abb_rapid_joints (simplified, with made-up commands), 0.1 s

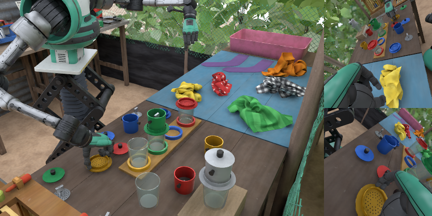R joints -46 34 40 108 89 -76 -87, 200 -437 23, -1 0 -100, 52 85 -1, 70, tips 15 5 125, 23 88 126, 6 90 125, -10 40 65, -21 39 58. L joints 73 52 -67 84 109 -77 -64, 507 196 221, 0 0 -100, 0 100 0, 5, tips 15 -32 124, 15 -61 125, 6 -44 74, -10 -40 66, -21 -39 60. Torso joints 298. Base. Camera 470 -1146 649, -6 86 -51, 100 6 -1
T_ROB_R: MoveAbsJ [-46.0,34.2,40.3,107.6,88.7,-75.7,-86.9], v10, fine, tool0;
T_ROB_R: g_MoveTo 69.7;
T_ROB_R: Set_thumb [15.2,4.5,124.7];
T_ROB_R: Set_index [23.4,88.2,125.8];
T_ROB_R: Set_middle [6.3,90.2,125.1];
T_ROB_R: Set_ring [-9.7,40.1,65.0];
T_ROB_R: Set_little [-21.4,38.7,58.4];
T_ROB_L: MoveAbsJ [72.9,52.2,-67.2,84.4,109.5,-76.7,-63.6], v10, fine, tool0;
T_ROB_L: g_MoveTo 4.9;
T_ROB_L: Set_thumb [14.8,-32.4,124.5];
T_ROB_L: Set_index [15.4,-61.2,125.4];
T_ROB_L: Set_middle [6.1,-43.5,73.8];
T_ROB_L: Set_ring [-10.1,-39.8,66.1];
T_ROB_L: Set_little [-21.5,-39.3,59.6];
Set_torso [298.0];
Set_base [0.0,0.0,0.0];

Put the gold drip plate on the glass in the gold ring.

T_ROB_R: MoveAbsJ [-47.1,33.6,42.4,109.8,89.0,-76.1,-84.5], v100, fine, tool0;
T_ROB_R: g_MoveTo 53.2;
T_ROB_R: Set_thumb [15.2,16.6,124.7];
T_ROB_R: Set_index [22.9,83.5,125.9];
T_ROB_R: Set_middle [6.3,82.9,125.1];
T_ROB_R: Set_ring [-9.7,40.1,62.0];
T_ROB_R: Set_little [-20.4,39.7,55.4];
T_ROB_L: MoveAbsJ [72.9,52.2,-67.1,84.4,109.5,-76.7,-63.6], v10, fine, tool0;
T_ROB_L: g_MoveTo 5.1;
T_ROB_L: Set_thumb [15.0,-32.5,124.5];
T_ROB_L: Set_index [15.1,-61.9,125.3];
T_ROB_L: Set_middle [6.1,-43.5,74.0];
T_ROB_L: Set_ring [-10.1,-39.7,66.1];
T_ROB_L: Set_little [-21.1,-39.1,59.7];
Set_base [0.0,-0.1,0.0];
